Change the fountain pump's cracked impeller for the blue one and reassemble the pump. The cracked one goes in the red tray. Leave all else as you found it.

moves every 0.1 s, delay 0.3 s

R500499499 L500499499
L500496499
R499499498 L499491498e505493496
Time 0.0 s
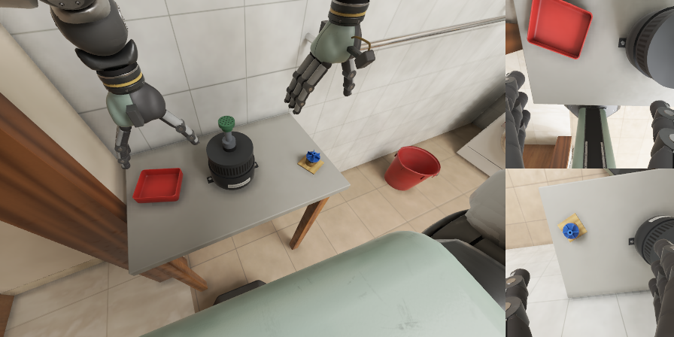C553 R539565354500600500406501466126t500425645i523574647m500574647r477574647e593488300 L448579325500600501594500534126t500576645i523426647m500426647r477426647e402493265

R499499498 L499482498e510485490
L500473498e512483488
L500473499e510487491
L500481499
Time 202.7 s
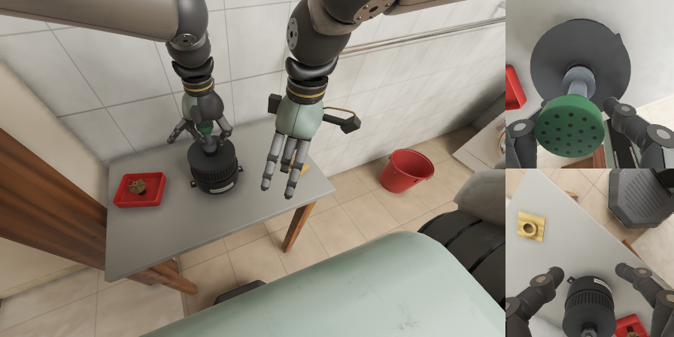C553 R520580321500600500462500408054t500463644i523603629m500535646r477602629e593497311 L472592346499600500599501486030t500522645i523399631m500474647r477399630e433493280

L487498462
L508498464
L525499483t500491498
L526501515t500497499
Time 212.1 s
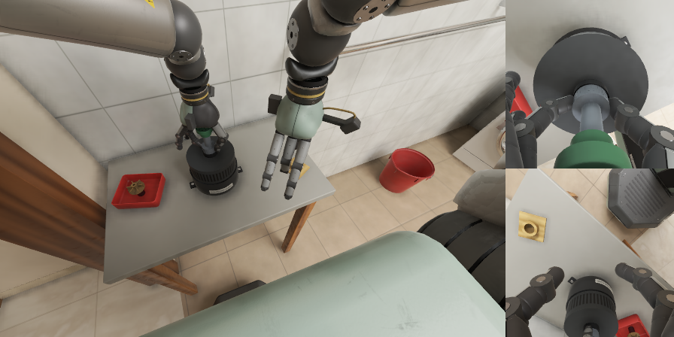C553 R520581320500600500461500408054t500463644i523603629m500535646r477602629e593497310 L468599346500600500596500471030t500526644i523422645m500478646r477422645e433496281

L499498497500520500500
L499498497500519500500
L499498498500519499500
L499498498500518499500
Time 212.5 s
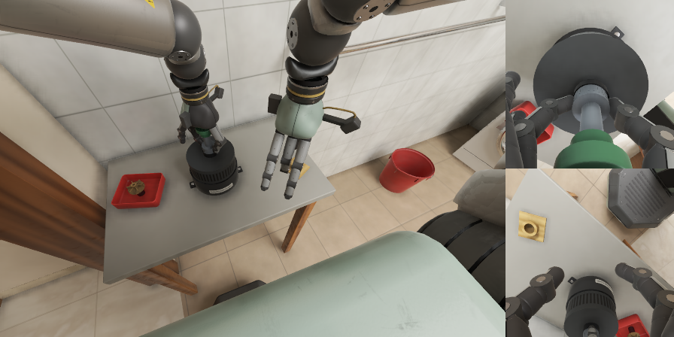C553 R520580320500600500461500408054t500463644i523603629m500535646r477602629e593497310 L469599346500600500583500444029t500526644i523422645m500478646r477422645e433495280

L499498497500512499500
hold
hold
L499499498500500500500
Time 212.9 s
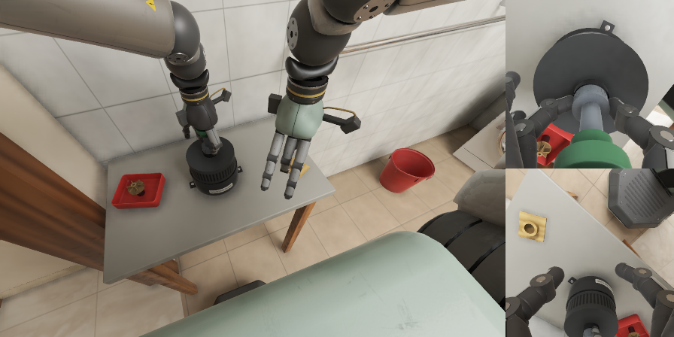C553 R520580321500600500461500408054t500463644i523603629m500535646r477602629e593497310 L469599346500600501565501424029t500526644i523422645m500478646r477422645e435494279

hold
hold
hold
L499499499500500500500
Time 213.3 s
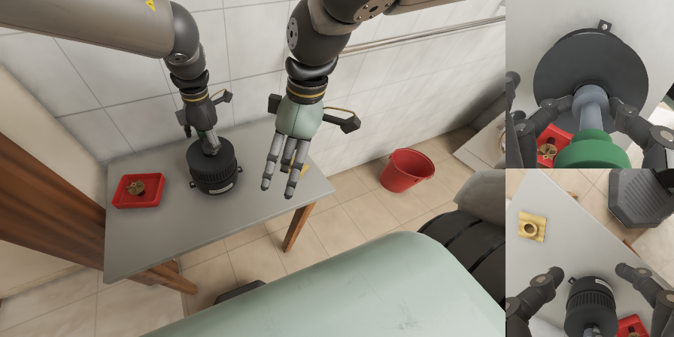C553 R520580321500600500461500408054t500463644i523603629m500535646r477602629e593497310 L469599346500600501562501421029t500526644i523422645m500478646r477422645e435494279

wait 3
Lt500469486m500543474
L499498498t500484495m500523491
L499498497499500499500t500501500m500501500
Lm500500501
Lt500501500m500501500
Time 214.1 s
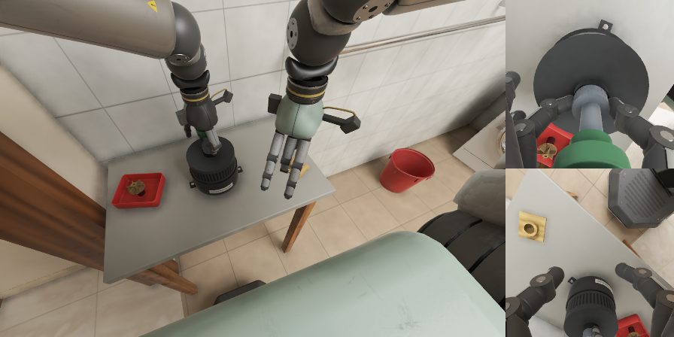C553 R520580321500600500461500408054t500463644i523603629m500535646r477602629e593497310 L469599347499600501562501422030t500526644i523422645m500478646r477422645e436494279

Lm500501500
L499499498500497500500t500501500m500500499
L499499499500480500500t500505500i500497499m500496499r500497499
L499499499500460500500t500508500i500487493m500493499r500488494
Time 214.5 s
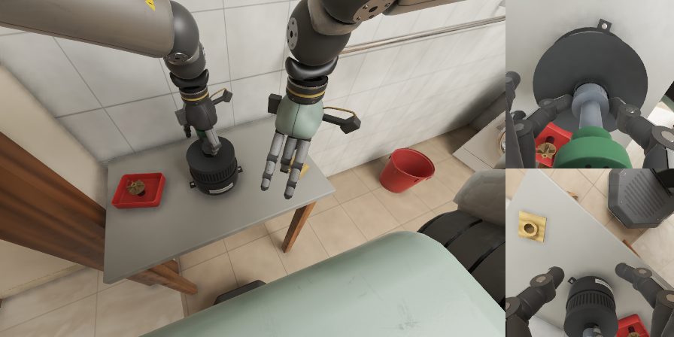C553 R520580321500600500461500408054t500463644i523603629m500535646r477602629e593497310 L469599346500600500562500422034t500528645i523422645m500476647r477422645e435494279

L499499498500451500500t500506500i500484491m500492500r500486492
L499499498500450501500t500503500i500486492m500496500r500486492
L500499498499449501500t500499500i500488491r500487491
L500500498500450500500t500499500i500492493r500489492
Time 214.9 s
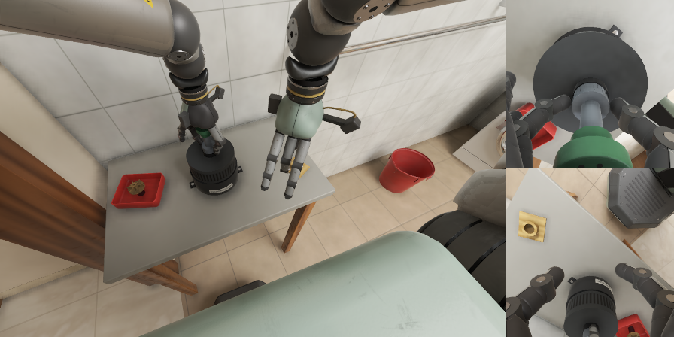C553 R520580321500600500461500408054t500463644i523603629m500535646r477602629e593497310 L468599346500600500588500452043t500532645i523416642m500471646r477416642e433495280

L499500499500449500500i500496497
L499499499500452501500i500495496
L500499498500470501500r500497498
L500499498500490500500i500496496
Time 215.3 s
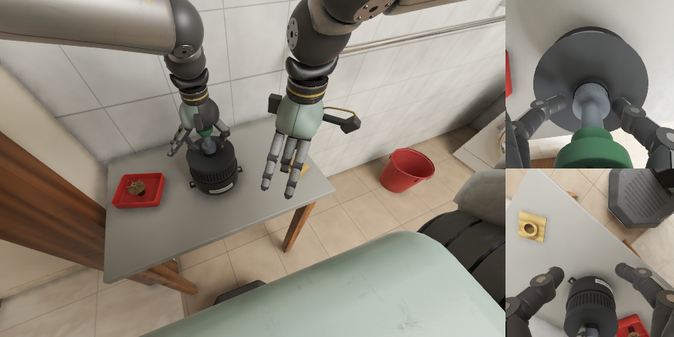C553 R520580321500600500461500408054t500463644i523603629m500535646r477602629e593497310 L468599346500600500597500524047t500533645i523404635m500468646r477401632e428500283

Li500497497
Lt500499500m500501500
Lt500495500m500504500
hold
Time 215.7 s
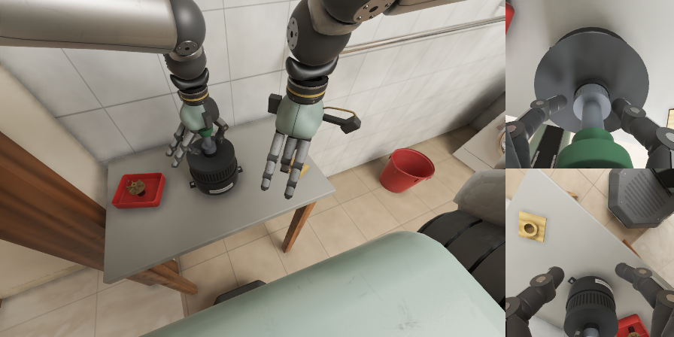C553 R520580321500600500461500408054t500463644i523603629m500535646r477602629e593497310 L468599346500600500582500557047t500533645i523400632m500468646r477398630e426503285

Lm500504500
Lt500495500m500504500
Lt500501500m500504500
Lt500501500m500504500
Lm500504500
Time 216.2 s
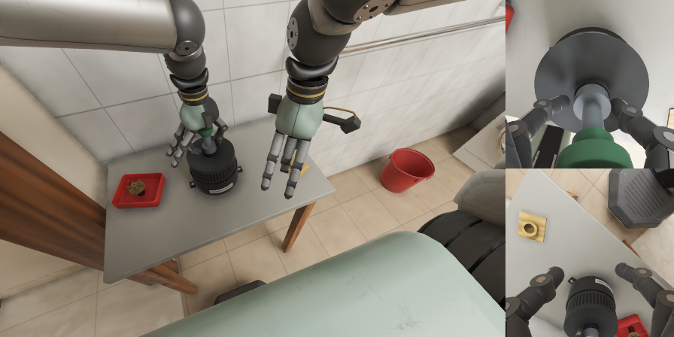C553 R520580321500600500461500408054t500463644i523603629m500535646r477602629e593497310 L468599346500600500582500557040t500529645i523401632m500472646r477398629e426503285

Lm500504500
Lm500504500
Lm500504500
Lt500488497i500498498m500516495r500502502
Lt500475492i500501501m500533484r500506505
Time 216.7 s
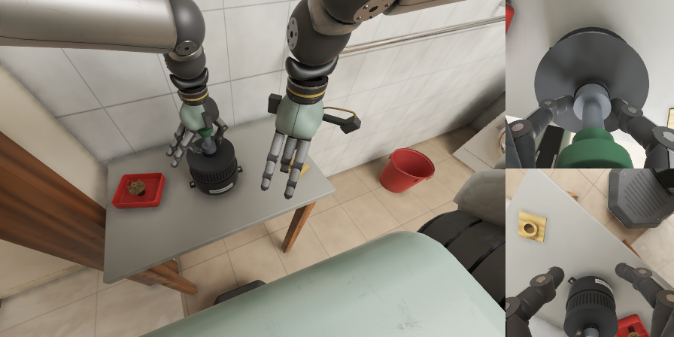C553 R520580321500600500462500408054t500463644i523603629m500535646r477602629e593497310 L468599346500600500582500557035t500530645i523401632m500477646r477398629e426503285

Lt500466485i500504503m500544472
Lt500468486i500506504r500506505
Lt500467485i500506505m500545472r500506505
Li500507505r500507505
Lt500468486i500507504r500507505
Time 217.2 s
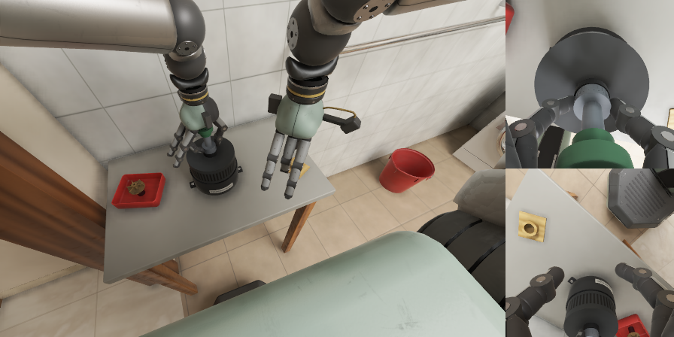C553 R520580321500600500462500408054t500463644i523603629m500535646r477602629e593497310 L468599346500600500582500557030t500527644i523404635m500480646r477403633e426503285

Li500506504r500507504
Li500505503r500507504
Li500506503r500506504
Li500503502r500507504
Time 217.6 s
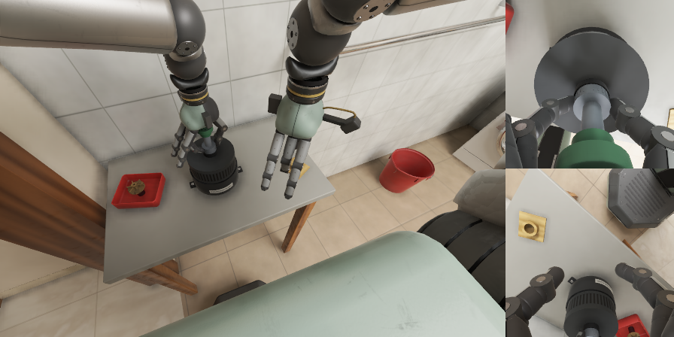C553 R520580321500600500461500408054t500463644i523603629m500535646r477602629e593497310 L468599346500600500582500557029t500527644i523412640m500480646r477410639e426503285

Li500503501
Li500503501r500502501
Li500501500r500501500
L499499499500501500500i500503501r500501500
